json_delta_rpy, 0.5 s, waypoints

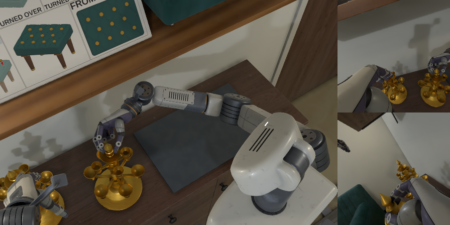R 517 128 301, -71 64 -29, 64 76 11, 19, tips 15 30 124, 23 63 125, 6 66 125, -10 43 56, -22 42 51. L 400 361 521, 0 -34 -94, -100 0 0, 96, tips 15 12 123, 21 -106 124, 4 -106 125, -13 -107 122, -28 -104 102. Base. Camera -28 391 1351, 41 -39 -83, -68 -73 1

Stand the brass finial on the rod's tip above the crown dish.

{"right": {"position": {"x": -1.1, "y": -0.1, "z": -3.0}, "grip": 0.03, "thumb": {"thumb_x": 2.5, "thumb_y": 27.8, "thumb_z": -10.5}, "index": {"index_x": -2.0, "index_y": -12.6, "index_z": -4.5}, "middle": {"middle_x": -0.6, "middle_y": -16.1, "middle_z": -6.5}, "ring": {"ring_x": -0.1, "ring_y": 0.2, "ring_z": -0.1}, "little": {"little_x": 0.4, "little_y": 0.0, "little_z": -0.1}}, "left": {"position": {"x": -0.2, "y": 0.2, "z": -0.2}}}
